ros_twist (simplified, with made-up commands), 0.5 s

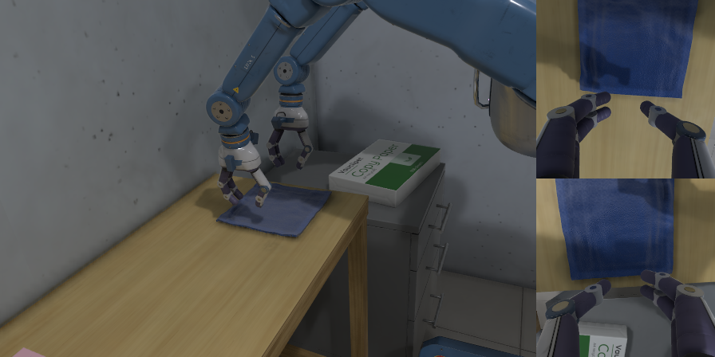R 629 -66 215, 5 15 -99, 100 -2 4, 40, tips 0 -29 145, 12 28 147, -12 28 147. L 634 148 216, 5 -15 -99, -100 1 -5, 40, tips 0 29 145, 12 -28 146, -12 -28 146. Camera 156 868 664, 46 -78 -42, -88 -46 -11

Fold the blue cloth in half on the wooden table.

right_twist: {linear: {x: 0.006, y: 0.032, z: -0.107}, angular: {x: 0.01, y: -0.01, z: -0.02}}
right_gripper: {position: 0.040}
right_thumb: {thumb_x: 0.000, thumb_y: 0.000, thumb_z: 0.000}
right_index: {index_x: 0.000, index_y: 0.000, index_z: 0.000}
right_middle: {middle_x: 0.000, middle_y: 0.000, middle_z: 0.000}
left_twist: {linear: {x: 0.001, y: -0.046, z: -0.108}, angular: {x: -0.01, y: 0.00, z: -0.01}}
left_gripper: {position: 0.040}
left_thumb: {thumb_x: 0.000, thumb_y: 0.000, thumb_z: 0.000}
left_index: {index_x: 0.000, index_y: 0.000, index_z: 0.000}
left_middle: {middle_x: 0.000, middle_y: 0.000, middle_z: 0.000}
